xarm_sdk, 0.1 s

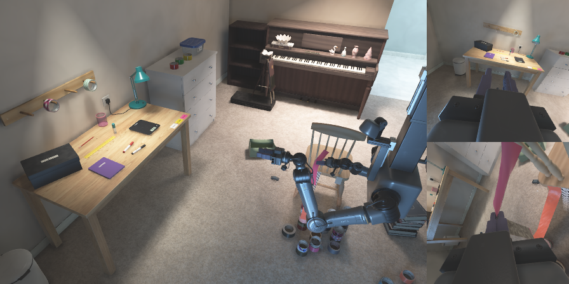R 379 -420 631, 83 -29 -47, -54 -58 -61, 4. L 701 246 1116, 100 1 -7, 1 -100 0, 28. Base. Camera 446 1465 2077, 32 -74 -59, -92 -40 0
right.set_servo_cartesian([378.8, -420.4, 631.2, -127.5, -39.8, -83.0])
right.set_gripper_position(41)
left.set_servo_cartesian([700.5, 246.2, 1115.7, 177.1, -86.1, 3.5])
left.set_gripper_position(256)
base.move(0.0, 0.0, 0.0)

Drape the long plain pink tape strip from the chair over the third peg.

right.set_servo_cartesian([416.5, -414.5, 664.5, -121.4, -38.1, -89.9])
right.set_gripper_position(4)
left.set_servo_cartesian([700.6, 246.5, 1115.7, 177.0, -86.2, 3.6])
base.move(0.1, 0.0, 0.0)
